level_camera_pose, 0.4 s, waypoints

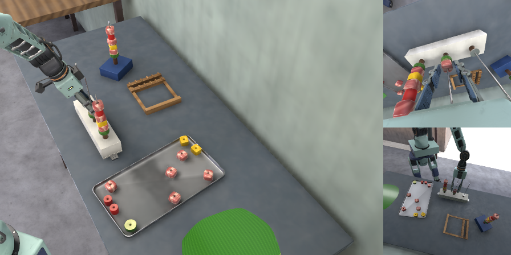R -333 921 955, 32 93 18, -51 1 86, 42. Base. Camera 1042, 0 73 68, 100 -1 0
R417730489532593518449501586042 B500500500

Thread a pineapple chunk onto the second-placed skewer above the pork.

R420723490533593518450501586042
